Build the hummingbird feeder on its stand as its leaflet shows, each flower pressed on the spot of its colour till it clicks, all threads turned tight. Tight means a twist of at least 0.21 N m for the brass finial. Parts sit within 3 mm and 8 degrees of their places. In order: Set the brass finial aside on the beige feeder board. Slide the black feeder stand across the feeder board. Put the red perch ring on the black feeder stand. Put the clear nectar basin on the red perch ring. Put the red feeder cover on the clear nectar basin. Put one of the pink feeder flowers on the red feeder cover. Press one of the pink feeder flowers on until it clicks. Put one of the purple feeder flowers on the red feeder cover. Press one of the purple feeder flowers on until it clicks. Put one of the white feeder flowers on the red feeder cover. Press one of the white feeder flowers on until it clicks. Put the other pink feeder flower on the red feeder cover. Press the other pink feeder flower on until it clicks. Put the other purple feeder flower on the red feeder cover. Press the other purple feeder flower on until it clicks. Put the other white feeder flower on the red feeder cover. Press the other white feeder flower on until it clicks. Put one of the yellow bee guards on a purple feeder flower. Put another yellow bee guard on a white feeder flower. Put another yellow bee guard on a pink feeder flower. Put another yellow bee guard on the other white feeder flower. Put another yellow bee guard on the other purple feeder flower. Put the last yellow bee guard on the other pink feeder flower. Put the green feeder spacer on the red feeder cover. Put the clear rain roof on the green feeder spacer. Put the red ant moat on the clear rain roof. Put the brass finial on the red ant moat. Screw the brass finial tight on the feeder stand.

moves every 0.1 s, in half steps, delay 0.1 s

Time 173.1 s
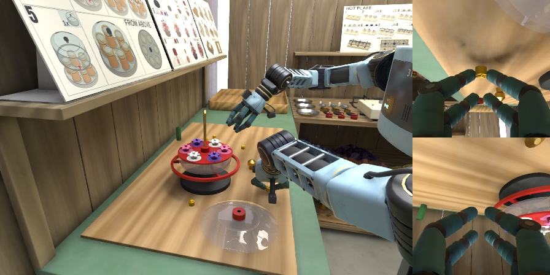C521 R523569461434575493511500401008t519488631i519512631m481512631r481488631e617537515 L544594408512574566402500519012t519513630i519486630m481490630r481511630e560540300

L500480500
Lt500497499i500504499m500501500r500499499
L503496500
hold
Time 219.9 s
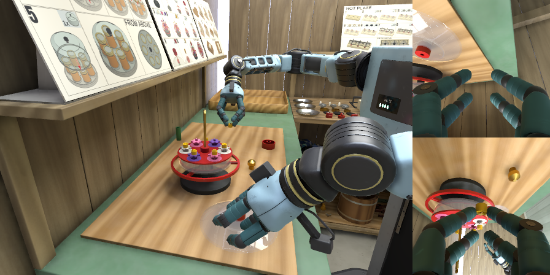C521 R518563456488575435598499481012t518487631i519514631m481512630r481488630e594522524 L510569334446574540441500420024t518520631i519480631m481480631r481521631e612528285

R442490399499522501500t500501499e423514459
R451506415499518501500m500501500
R466520439499514501500t500502500i500496499m500499500r500501500
R481526461500510503500t500505499i500492498m500495499r500505499
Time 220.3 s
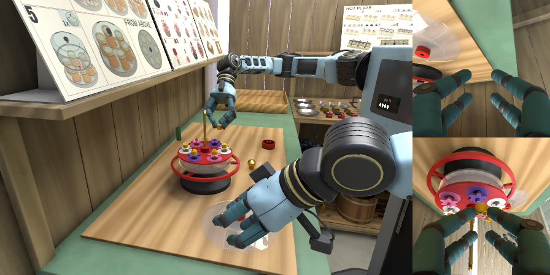C521 R507560439480574436595499469012t518486631i519515631m481513630r481487630e582525518 L510569333446574540441500420024t518520631i519480631m481480631r481521631e612528285

R493522480t500506498i500491497m500494498r500506498
Ri500493498m500496499r500504499
Rt500504499i500495499m500499500r500501500
Rt500503499i500496499m500502501r500498501
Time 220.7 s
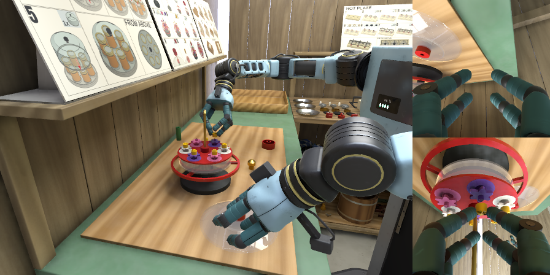C521 R505563434477574437594500466010t518487631i519514631m481509629r481491629e578526515 L510569333446574540441500420024t518520631i519480631m481480631r481521631e613528285

Rt500502499i500496499m500503501r500497501
Ri500496499m500503501r500496501
Rt500501500i500497499m500503501
hold
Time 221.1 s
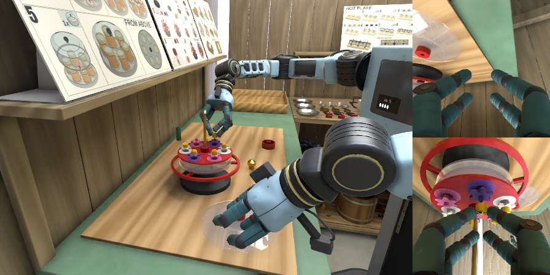C521 R505564434477574437594500465011t518487631i519515632m481510630r481490630e578526515 L510569333446574540441500420024t518520631i519480631m481480631r481521631e613528285

hold
R501500501
Ri500498499m500501500r500499500
hold
R503498500m500501500
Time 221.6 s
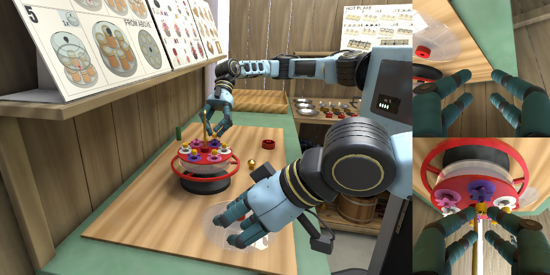C521 R504564434477574437594500465012t518486632i519515632m481513630r481488630e578526515 L510569333446574540440500420024t518520631i519480631m481480631r481521631e613528285

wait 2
R501506499500502500500
R501512499
R503518497
R503518500
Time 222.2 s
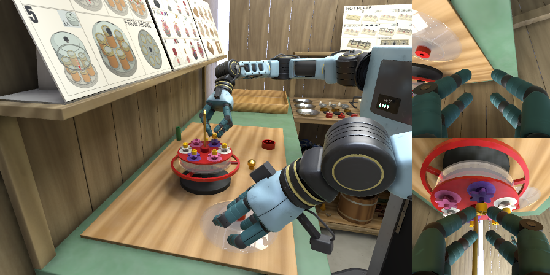C521 R504565434476574437594500465012t518486631i519515631m481514630r481487630e578526515 L510569333446574540440500420024t518520631i519480631m481480631r481521631e613528285

R503512500
hold
Rt500501500i500499500
Rt500499500i500501500m500501500r500499500
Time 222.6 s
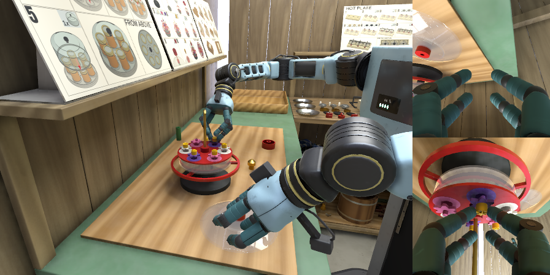C521 R504567434476574437593500464012t518486631i519515631m481514630r481487630e579527515 L510569333446574540440500420024t518520631i519480631m481480631r481521631e613528285

Rt500496500i500504500m500504500r500496500
Rt500494500i500506500m500506500r500494500
Rt500494500
Ri500503500r500496501
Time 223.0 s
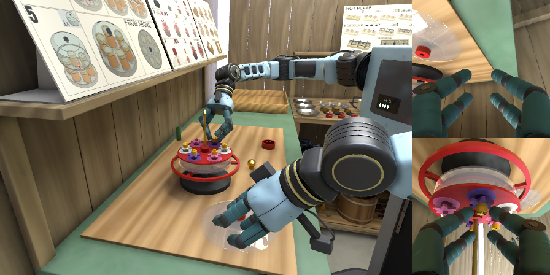C521 R505567434476574437593500464021t518482632i519519632m481518631r481483630e579527515 L510569333446574540440500420024t518520631i519480631m481480631r481521631e613528285

hold
Rm500501501
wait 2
R504478504
R506456513500502500500
R507442534500506500500
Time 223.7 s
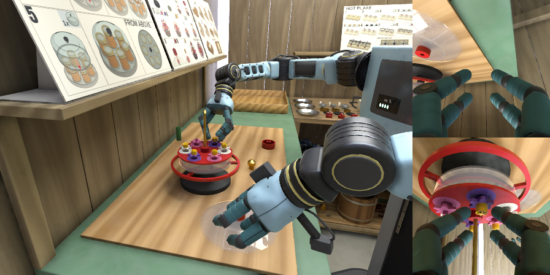C521 R505567434476574437593500464026t518479632i519521632m481520631r481480631e579527515 L510569333446574540440500420024t518520631i519480631m481480631r481521631e613528285

R506444557500510500500
R505462589500514500500
R504484615500516500500
R502506633500516500500
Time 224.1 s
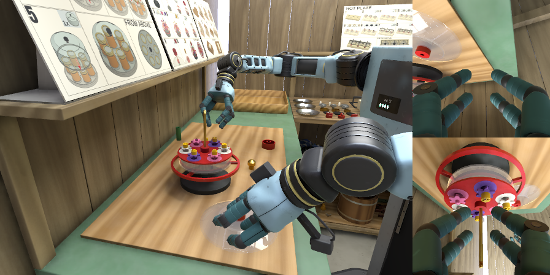C521 R505559440474574438592500461026t518479632i519521632m481520631r481480631e584524519 L510569333446574540440500420024t518520631i519480631m481480631r481521631e613528285

R501520639500516500500
R500530637500516500500
R501538636500516500500
R502546633501516499500
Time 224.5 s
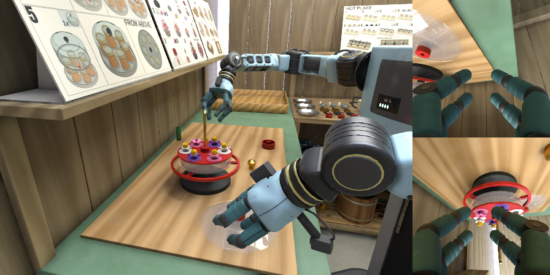C521 R505560462468574441588500452026t518479632i519521632m481520631r481480631e595521524 L510569334446574540440500420024t518520631i519480631m481480631r481521631e613528285

R502552633501516499500
R502556630503516500500
R500562629501516501500
R498568623501516501500
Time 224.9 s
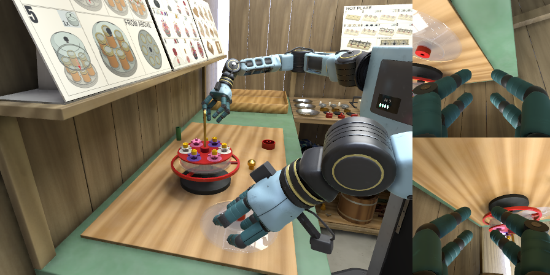C521 R505569487463574444583499444026t518479632i519521632m481520631r481480631e601520526 L510569334446574540440500420024t518520631i519480631m481480631r481521631e612528285

R495574617500516500500
R491578597501514499500
R486578574503512500500
R482568540503510500500
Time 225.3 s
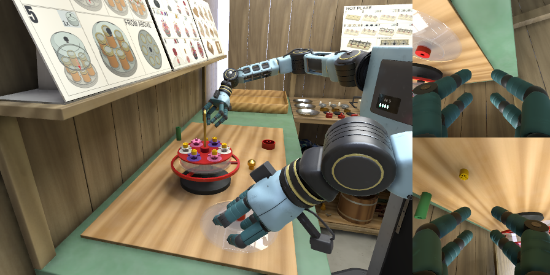C521 R503581507458574447578499437026t518479632i519521632m481520631r481480631e600521526 L510569334446574540440500420024t518520631i519480631m481480631r481521631e612528285

R484552515
R490530498
R496514496
R499502496501502501500
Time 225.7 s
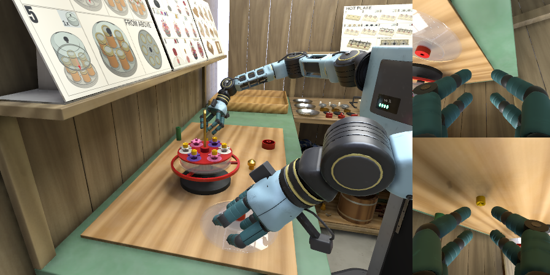C521 R501591512456574449575499434026t518479632i519521632m481520631r481480631e596524524 L510569334446574540441500420024t518520631i519480631m481480631r481521631e612528285

hold
R503498497
hold
hold
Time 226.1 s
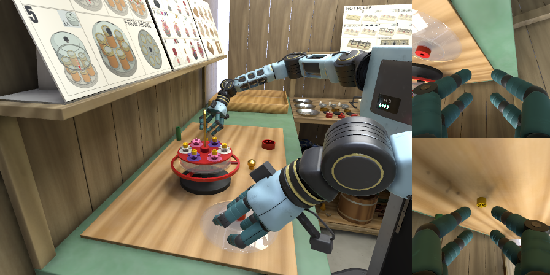C521 R500591512455574450575500434026t518479632i519521632m481520631r481480631e595524524 L510569334446574540441500420024t518520631i519480631m481480631r481521631e612528285

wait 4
R500496497
hold
hold
hold
R493514490
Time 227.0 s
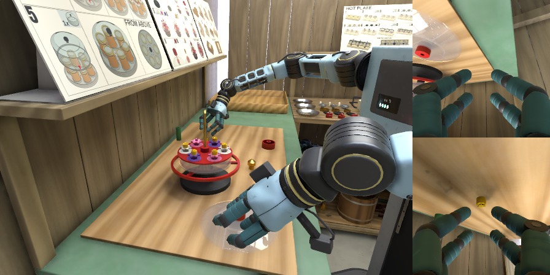C521 R500591512455574450575500433026t518479632i519521632m481520631r481480631e595524524 L510569334446574540440500420024t518520631i519480631m481480631r481521631e612528285

R485526481
R484532477
R487526479
hold
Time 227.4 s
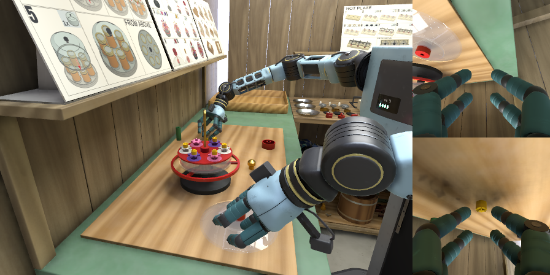C521 R498595509455574450575500434026t518479632i519521632m481520631r481480631e593526523 L510569334446574540441500420024t518520631i519480631m481480631r481521631e612528285

R497504494
R500500497
Rt500506500i500494500m500494500r500505500
hold
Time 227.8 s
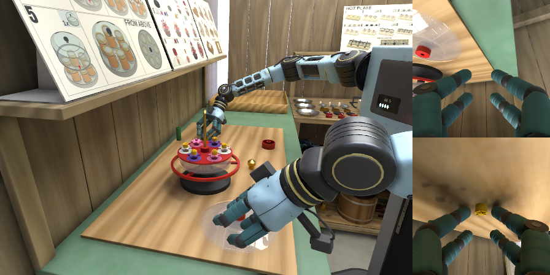C521 R497596508455574450575500433025t518479632i519521631m481520631r481480631e592527523 L510569334446574540440500420024t518520631i519480631m481480631r481521631e612528285

Rt500506500i500494500r500505500
Rt500504498i500494498m500494498r500505498
Rt500507497i500489496m500490496r500510496
Rt500502499i500495499m500496499r500504499
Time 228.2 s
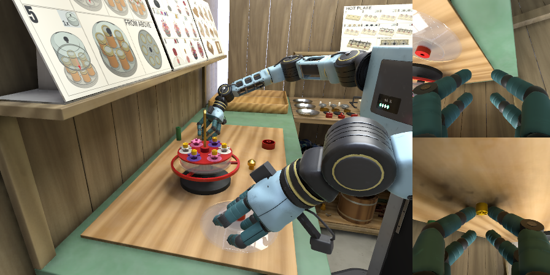C521 R497596508455574450575500433013t518486631i519515631m481513631r481486630e592527523 L510569333446574540440500420024t518520631i519480631m481480631r481521631e612528285

R503498500t500503500i500495499m500497500r500503500
R503494500
R501488499m500499500
R501480499t500503499
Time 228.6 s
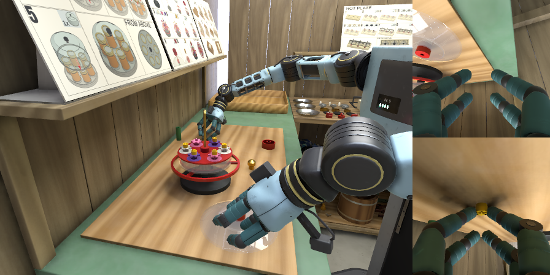C521 R497596508455574450575500433011t518487631i519514631m481509630r481490630e592527523 L510569334446574540440500420024t518520631i519480631m481480631r481521631e612528285

R501472499t500502499i500496499m500501500r500499500
R504466499i500497499m500502500r500498500
R503464497t500501499
R503472497i500498499m500502501r500498501
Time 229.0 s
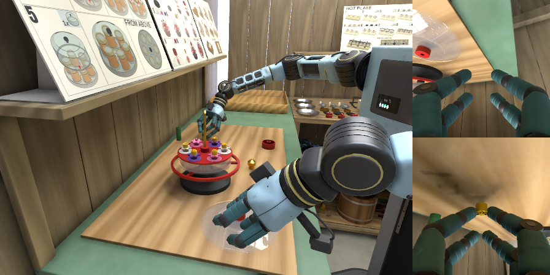C521 R497592508455574450574500433012t518487631i519515631m481509630r481489630e593526523 L510569334446574540440500420024t518520631i519480631m481480631r481521631e612528285

R501484499t500501500
hold
Rm500501500r500499500
Ri500499500
